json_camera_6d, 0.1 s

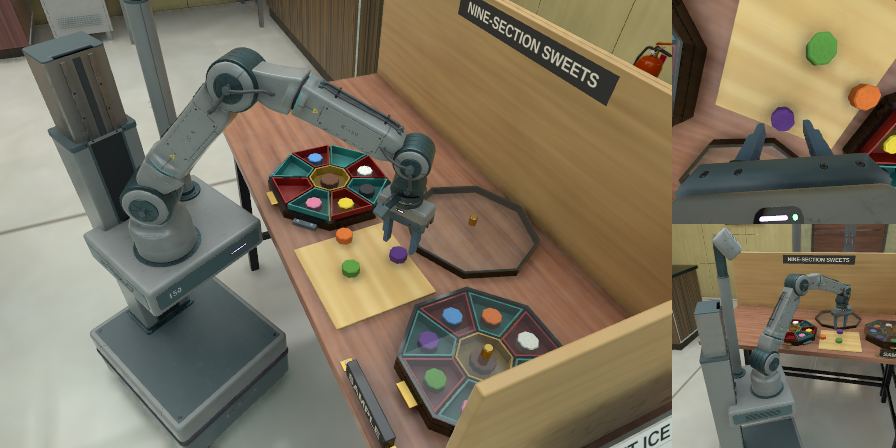R 139 38 1030, -2 72 69, -80 -42 42, 53. Base. Camera 790, 3 -72 -69
{"arm": {"position": [0.139, 0.038, 1.030], "rotation": [-0.594, 0.544, -0.593, -0.804, -0.423, 0.418], "gripper": 0.053}, "base": [0.000, 0.000, 0.000]}

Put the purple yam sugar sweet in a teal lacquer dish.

{"arm": {"position": [0.139, 0.044, 1.035], "rotation": [-0.594, 0.544, -0.593, -0.804, -0.423, 0.418], "gripper": 0.053}, "base": [0.000, 0.000, 0.000]}
